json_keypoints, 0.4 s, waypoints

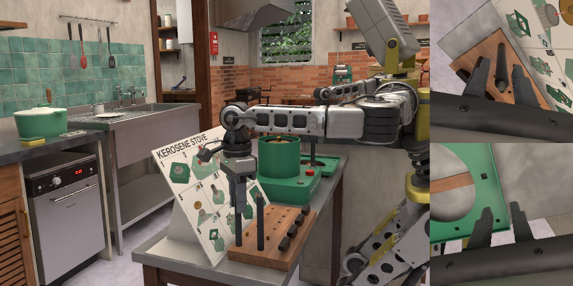R 342 -349 868, 0 0 -100, -1 -100 0, 26. L 362 570 891, 0 0 -100, 69 -72 0, 32. Base. Camera 35 1324 1207, 44 -87 -20, -90 -44 -4
{"right": {"points": [342.7, -348.7, 987.7, 342.6, -326.0, 867.6, 342.3, -372.1, 867.8]}, "left": {"points": [361.3, 570.0, 1010.7, 379.7, 551.2, 890.8, 343.6, 588.6, 890.7]}, "base": [0.0, 0.0, 0.000]}

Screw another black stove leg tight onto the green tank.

{"left": {"points": [361.4, 570.0, 1014.9, 368.5, 562.7, 894.9, 354.7, 577.1, 894.8]}}
